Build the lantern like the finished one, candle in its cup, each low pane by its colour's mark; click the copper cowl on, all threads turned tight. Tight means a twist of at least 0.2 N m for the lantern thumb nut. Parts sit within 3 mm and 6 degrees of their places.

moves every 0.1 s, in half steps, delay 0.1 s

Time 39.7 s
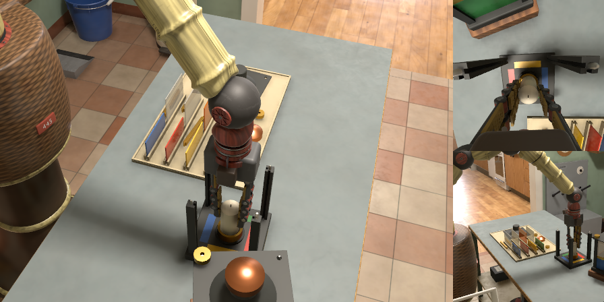C546 R506697400500600500404500527037e439557441

R497508500
hold
Re511504491
hold
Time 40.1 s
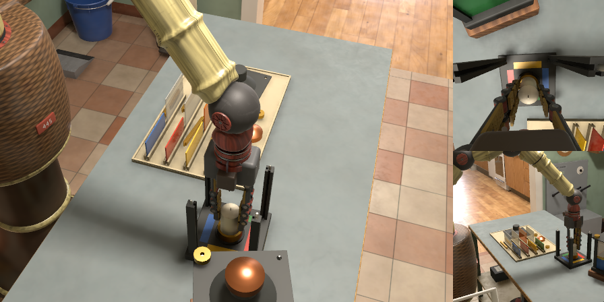C546 R506699399500600500404500527044e440558440

hold
hold
hold
hold
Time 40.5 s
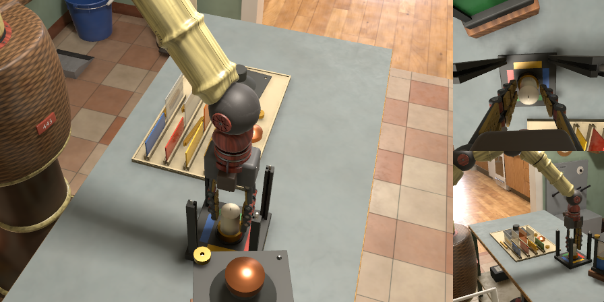C546 R506699399500600500404500527049e440558440

hold
R497480500
R497458500
R497432500
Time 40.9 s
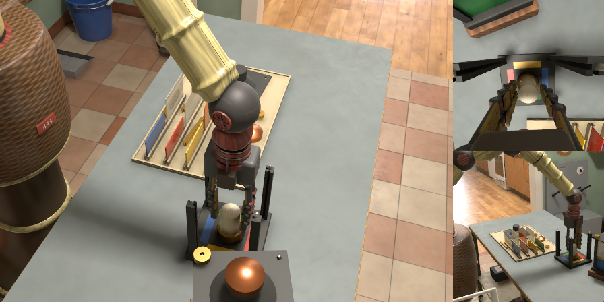C546 R506695399500600500404500527049e438555441

R497416500
R497400503
R497394508
R495398522
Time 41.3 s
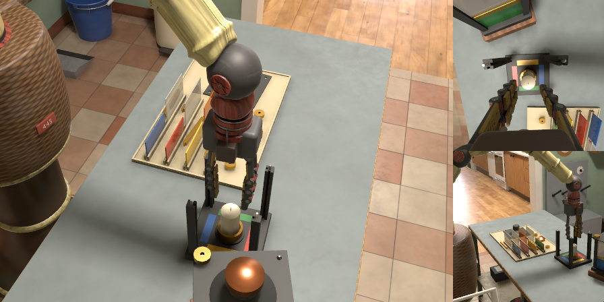C546 R506676400500600500404500527049e432543445

R491410539500502500469
R488434560
R485460581
R483492594501502502500
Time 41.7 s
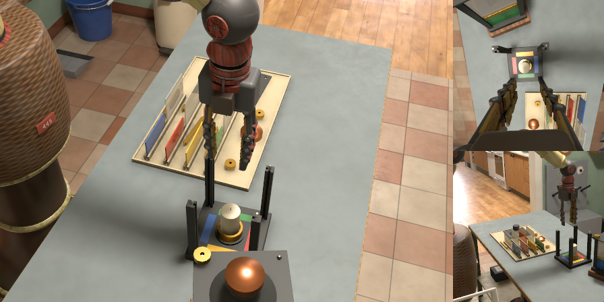C546 R503662412500600499404501527049e426532454

R482512599
R481526601503502500500
R482532599
R481540595503504500500
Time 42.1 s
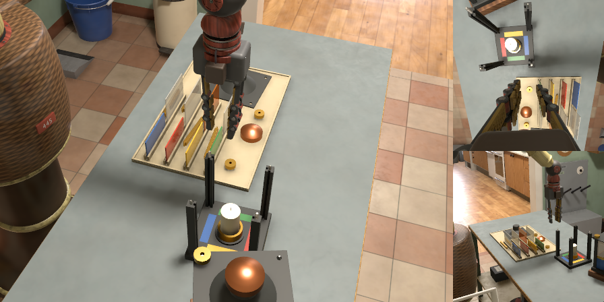C546 R500667434500600500404500529024e425529464

R482548589
R484564577
R487576561502502499500
R490578540
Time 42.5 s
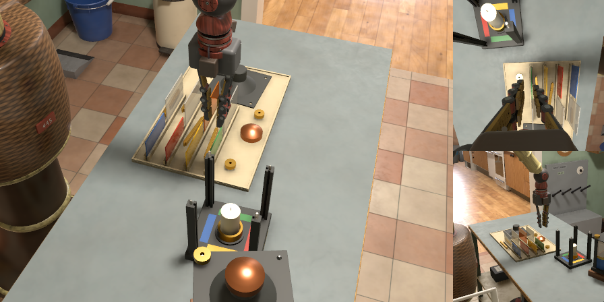C546 R497678450500600500405500531018e427531470

R494572524
R497552508
R497534503
R497514500
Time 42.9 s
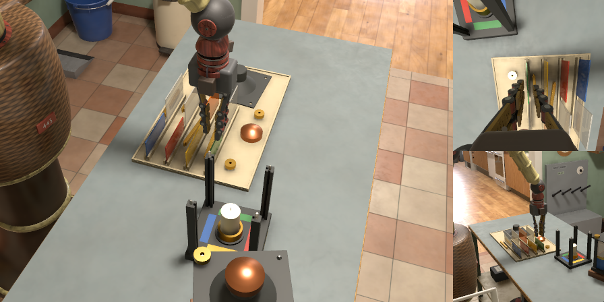C546 R497693454500600500405500531018e434539471

hold
hold
hold
hold
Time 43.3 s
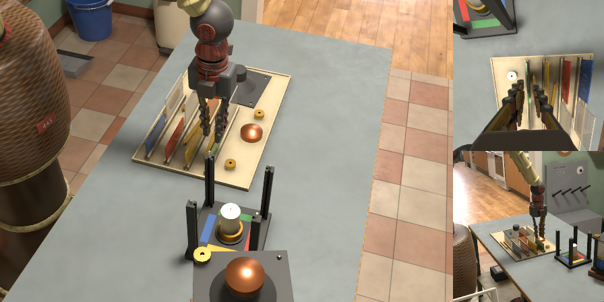C546 R497694455500600500405500531018e435540470

hold
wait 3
R500510500
R502524499
R502534499
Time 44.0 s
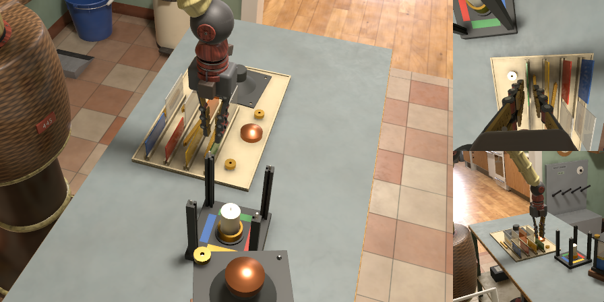C546 R497696455500600500405500531018e437542470

R502534499
R497530500
R496522501
R496510501
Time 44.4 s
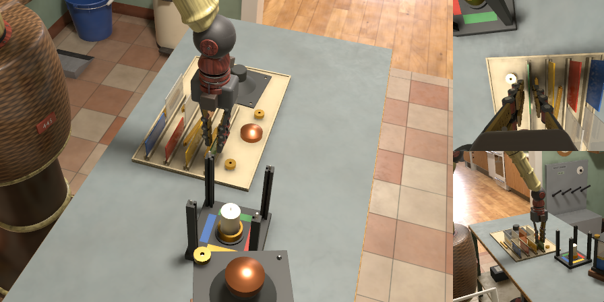C546 R497704454500600500405500531018e440547469

hold
hold
R499496498500500500482
hold
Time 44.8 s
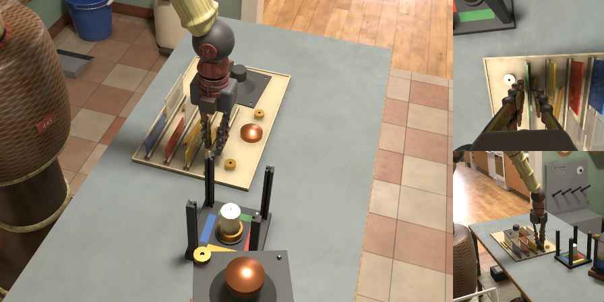C546 R497705455500600500405500531018e440547469

hold
hold
hold
hold
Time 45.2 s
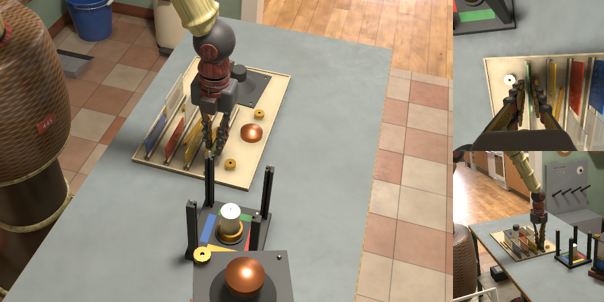C546 R497705455500600500405500531013e441547469

hold
hold
hold
hold
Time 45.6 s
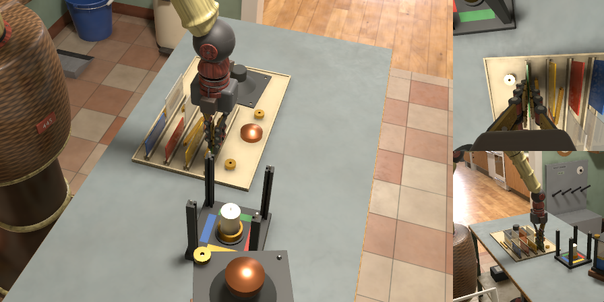C546 R497705455500600500405500531002e440547469

hold
hold
hold
hold
R497480500
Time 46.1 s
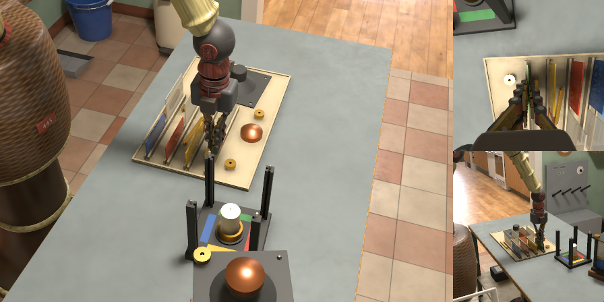C546 R497705455500600500405500531002e440547469

R497464500
R497452500500492500500
R496448498500484500500
R497434497500474500500
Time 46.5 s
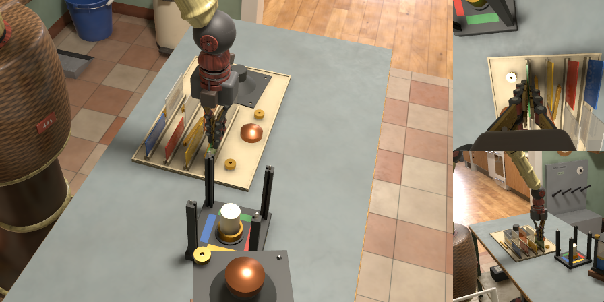C546 R497697455500600500404500527002e436541470

R499422493500468500500
R501414486500466500500
R503414482498464501500
R503414476498462501500
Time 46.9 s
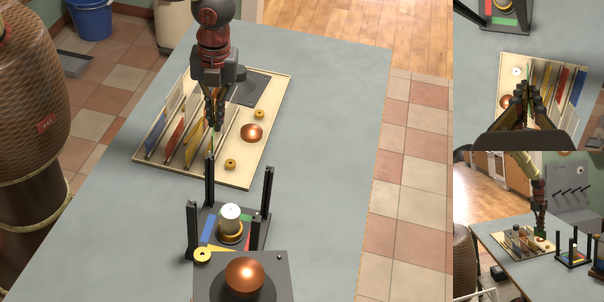C546 R498681453501600500400501504002e428532471

R507416471498462501500
R508418467498462501500
R509422461497464500500
R511424454497464500500
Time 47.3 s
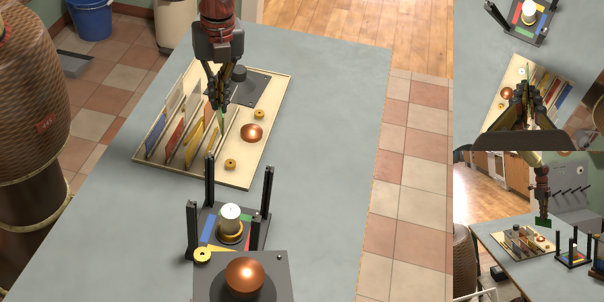C546 R500664446500600499403500475002e422525470

R512426450497462500500
R514430446497462500500
R514434443497464500500
R514444446496464498500
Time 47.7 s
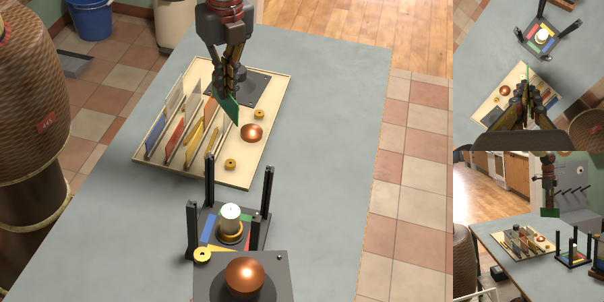C546 R503650437501600498412500452002e419523468

R514456449496462498500
R512470456497462500500
R510480460497462497500
R507500465497464497500
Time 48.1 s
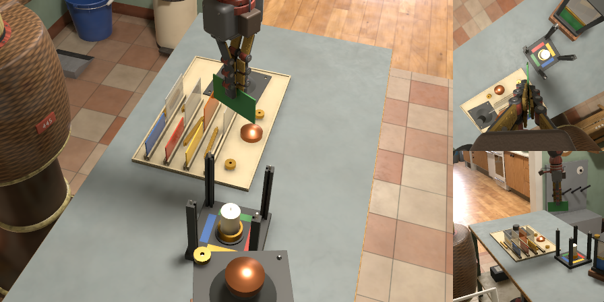C546 R507641426503600497429500430002e419522465

R505512472497464497500
R503528476499462498500
R503538482499462498500
R502546487497468497500
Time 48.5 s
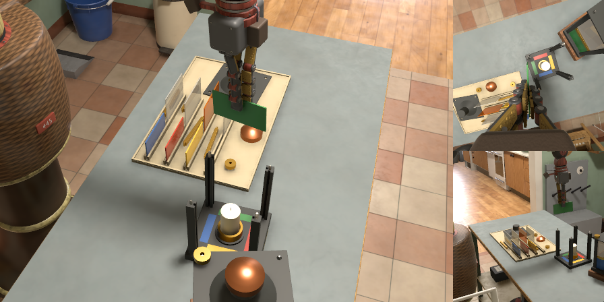C546 R509645419505600498455500411002e422526460

R499546493497472497500
R497538497499480496500
R496526498499486496500
R496512498
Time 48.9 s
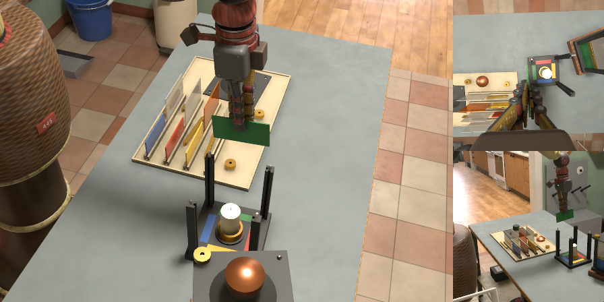C546 R510655418508600498472500404002e424529459

R496500498500498500500
R497496500
hold
hold
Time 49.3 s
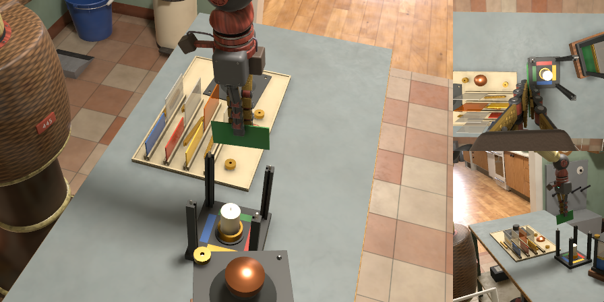C546 R509656418508600498474500403002e424529458

hold
R495500485
R495506475501500502500
R496510480
R498510491
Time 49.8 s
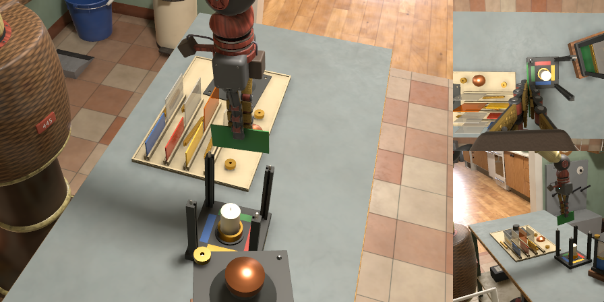C546 R509657415507600498474500403002e425531456

R496512498
R496516501
R496518501
R497516500
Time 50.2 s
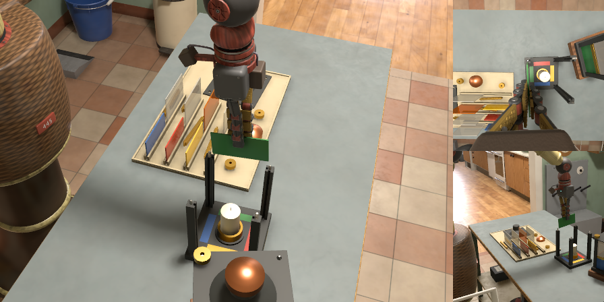C546 R509661414507600498474500403002e426533455

R497510500500500503500
R497508500502500506500
R502510499503500510500
R505512496503500513500
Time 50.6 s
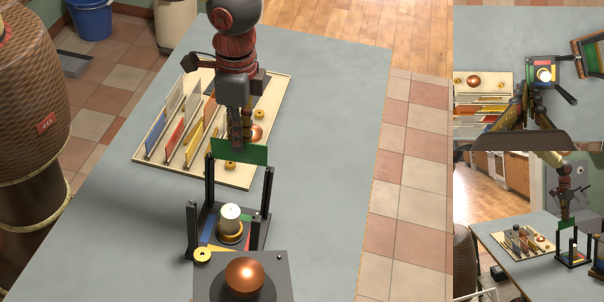C546 R509664414504600499474500403002e429536454

R503508497
hold
hold
hold
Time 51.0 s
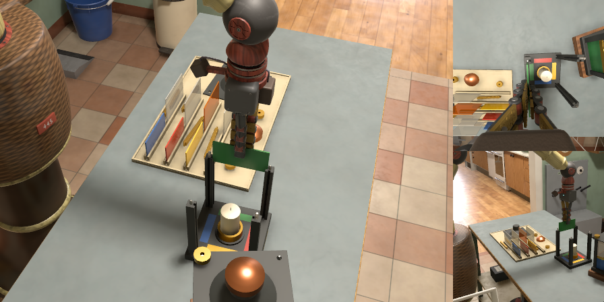C546 R510666414499600500474500403002e432538454

hold
R499500498
R499500498
R499500498
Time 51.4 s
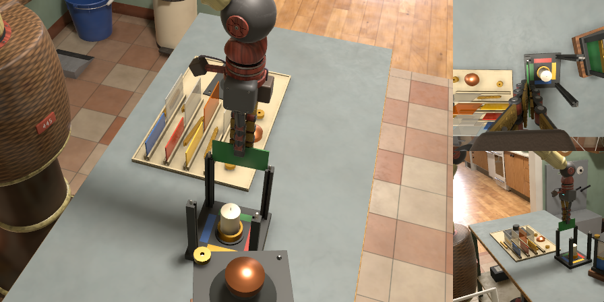C546 R510666414499600500474500403002e432538454

R497498500500500500500
hold
hold
R497514500
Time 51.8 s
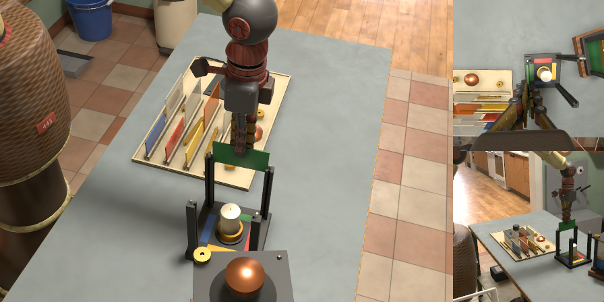C546 R510667414499600500474500403002e432538453

R497532500
R497554500
R496570498
R496578498
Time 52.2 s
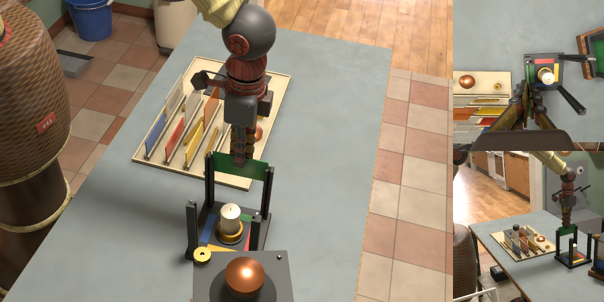C546 R510678414498600500474500403002e436544451

R497580500
R497574500
R497568500
R497552500
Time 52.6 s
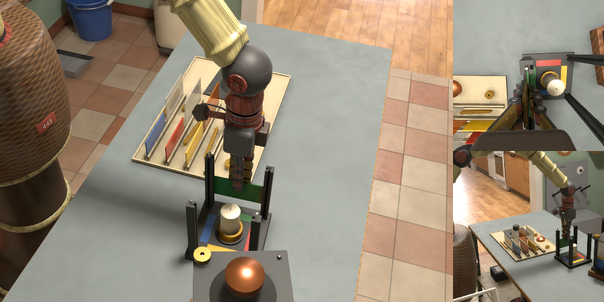C546 R510695414498600500474500403002e441554449

R497536500
R497524500
R497516500500500500511
R497508500
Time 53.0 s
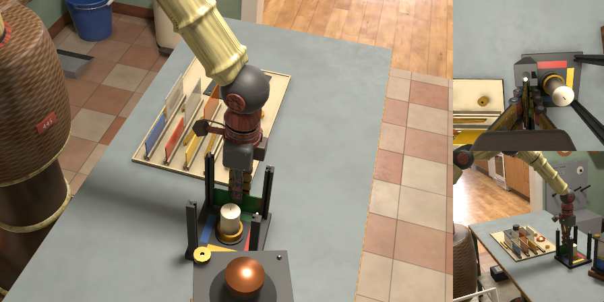C546 R510702414499600500474500403002e443558448

hold
hold
hold
hold
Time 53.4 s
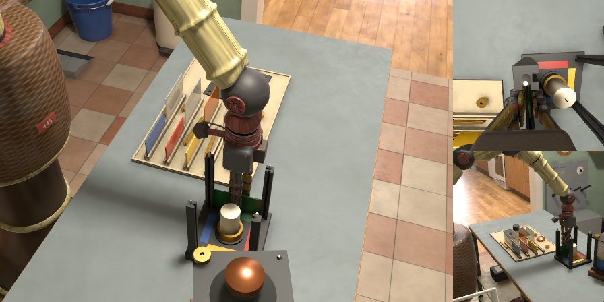C546 R510703414498600500474500403017e444559448

hold
hold
hold
hold
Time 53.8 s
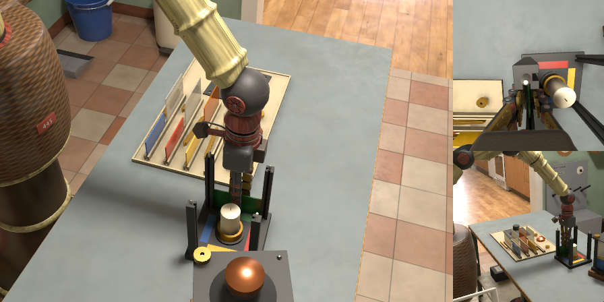C546 R510703414499600500474500403017e443559448

hold
hold
R497494500
hold
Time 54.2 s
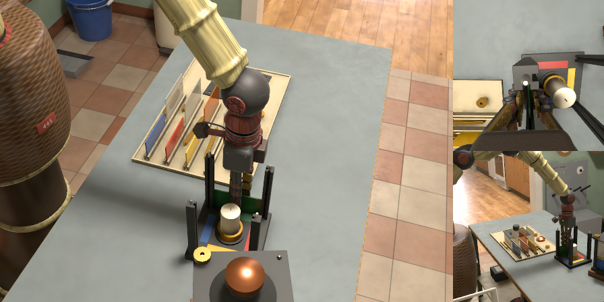C546 R510703414499600500474500403017e443559448

R497494500
hold
hold
R496494498
R496480498
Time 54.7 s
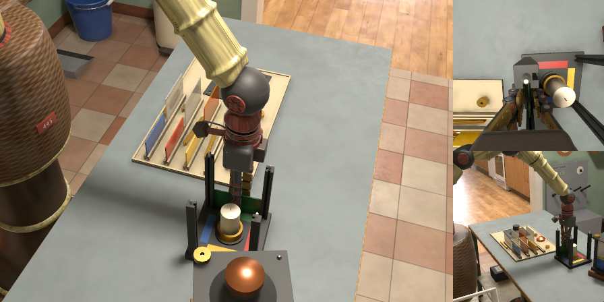C546 R510702414499600500474500403017e443558448

R497460500500498500500
R497434500500490500500
R496416501500478500500
R496402501500470500500
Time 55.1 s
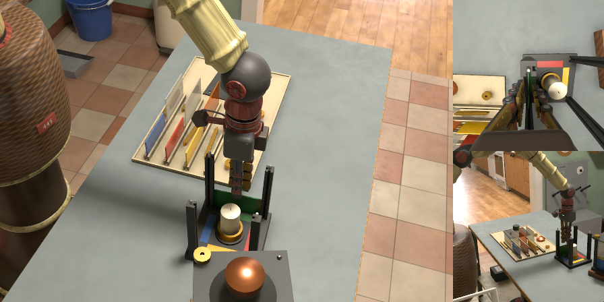C546 R510690414499600500482500402017e439550450

R496396501500466500500
R495400504501464502500
R491410511501462502500
R486422520500462500500
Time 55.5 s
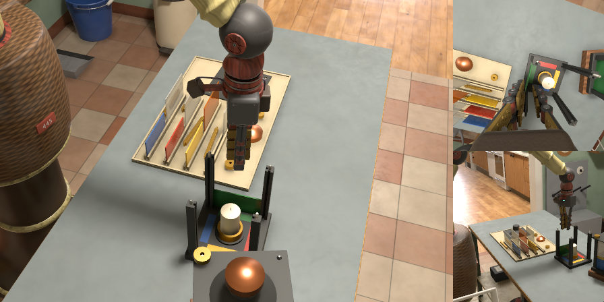C546 R509670415499600500509500400017e432539454

R482434528500464500500
R476450539501464502500
R471464546501464502500
R467480554500464500500
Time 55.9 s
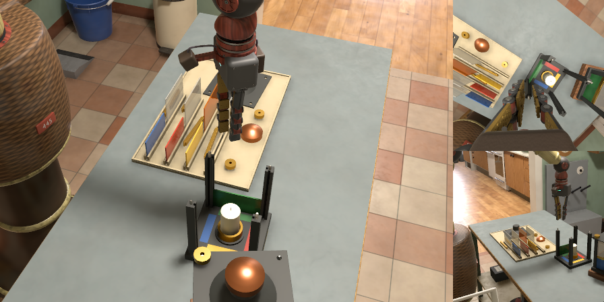C546 R505659423499600500536500407017e425530460

R464490557500466500500
R466500553500474500500
R473504542501480502500
R481506530501486502500
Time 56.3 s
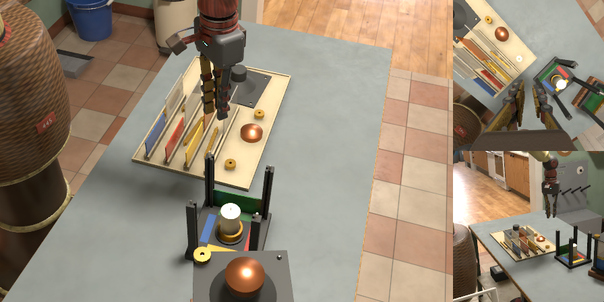C546 R499658434500600499553499415017e421525465

R484506524500490500500
R479512531500486500500
R473516542502480499500
R468526551502474499500
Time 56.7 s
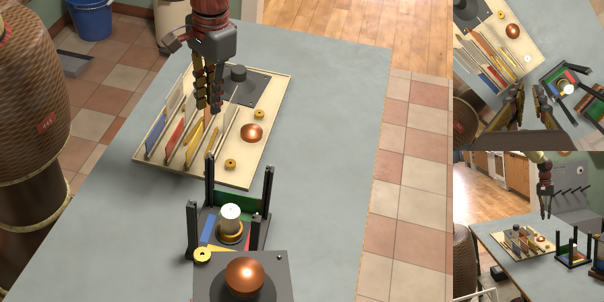C546 R494662442500600499563500423017e418524469

R464538557500468500500
R467552554500466500500
R471562549501464502500
R476570536501464502500
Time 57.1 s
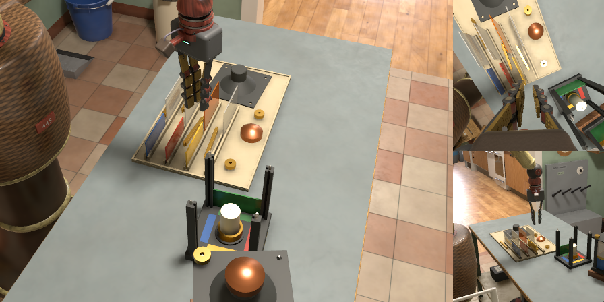C546 R488673454499600499581500441017e420525473

R482574528502464499500
R487572519502468499500
R489564512502472499500
R494548505502480499500
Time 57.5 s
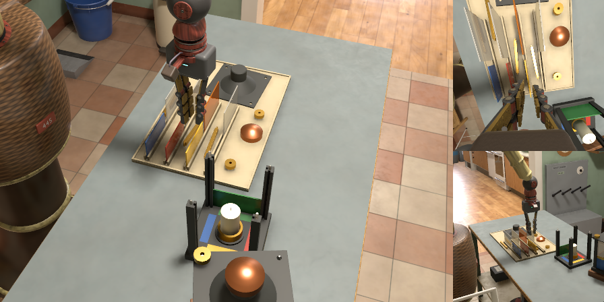C546 R485689458499600500593501462017e427533473

R496532501499486498500
R497514500
hold
R497496500502500499500
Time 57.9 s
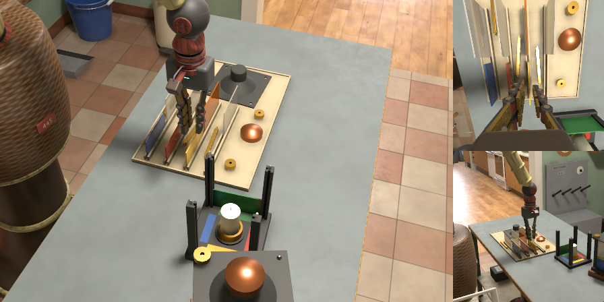C546 R485694459500600499595500468017e429536473

hold
hold
R497512500
R496526501
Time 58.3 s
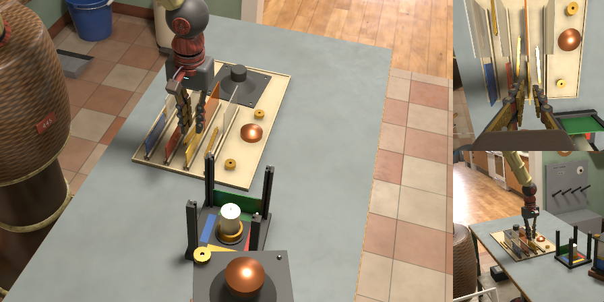C546 R485695459500600500595500469017e430536472

R494536500
R497534500
R497530500
R497522500
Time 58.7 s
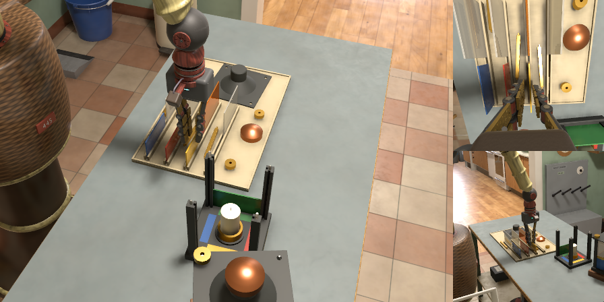C546 R485703459500600500595500468017e434542471

R496510498
hold
R497496500
R497496500500500500483
hold
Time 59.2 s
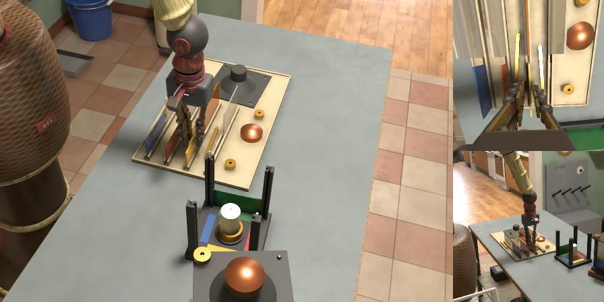C546 R484705459500600500595500468017e435543471

hold
hold
hold
hold
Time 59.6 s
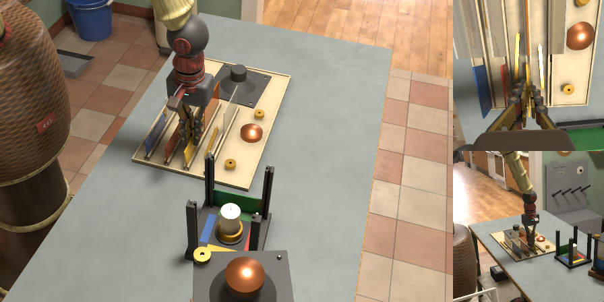C546 R485704459500600500595500469003e435543471

hold
hold
hold
hold
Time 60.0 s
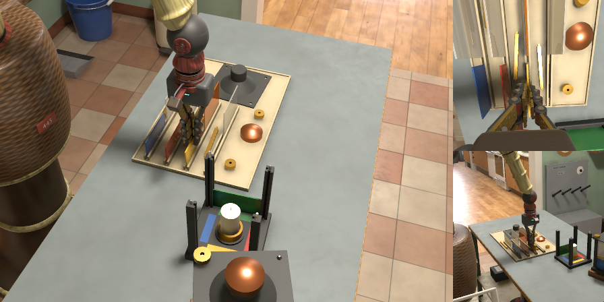C546 R485705459500600500595499469002e435543471

hold
hold
R493480501
R493458501501504502500
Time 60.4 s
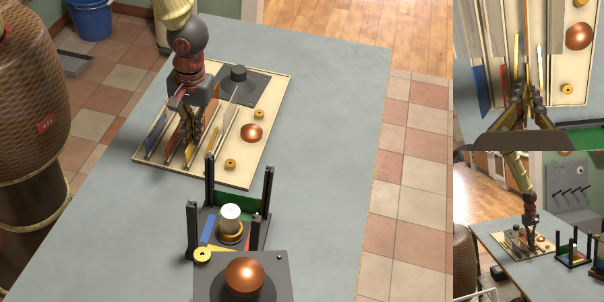C546 R485703459501600500595499469002e434542471

R494434500501514502500
R494416500501526502500
R500402494500532500500
R501398489500536500500
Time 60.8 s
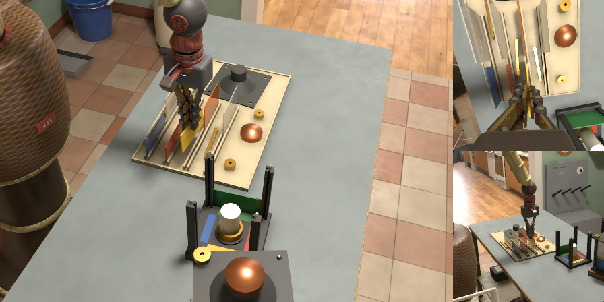C546 R484687458500600500589500454002e425531473

R505402478501538502500
R507412468501538502500
R509422455500538500500
R510430444502538499500
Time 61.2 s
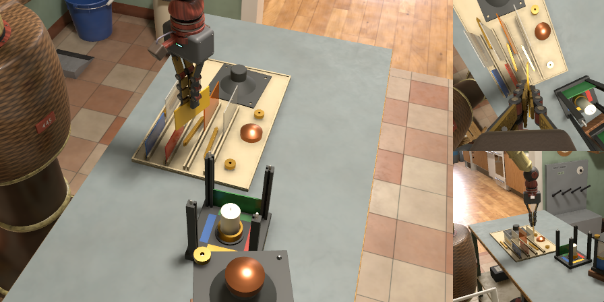C546 R486669452500600500572500431002e416523473

R511438433502536499500
R513446423502536499500
R517456412500538497500
R518464403500538497500
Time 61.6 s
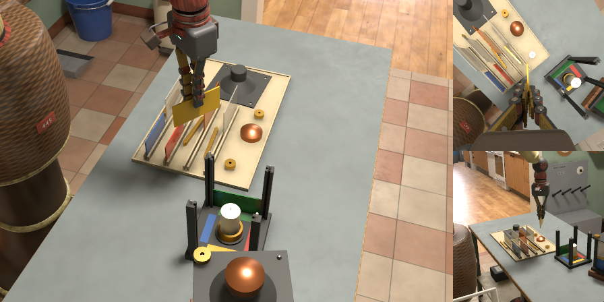C546 R490657436502600502550500413002e413521467

R516470399500536497500
R518470398500536497500
R518470398500536497500
R518470398499536498500
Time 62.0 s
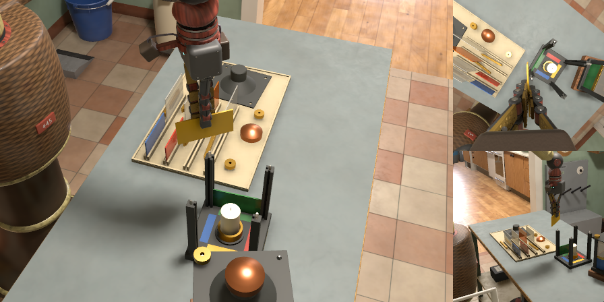C546 R494651414504600502524501403002e415524457

R518470398497536497500
R518474401497536497500
R514486412499536496500
R511504427499536496500
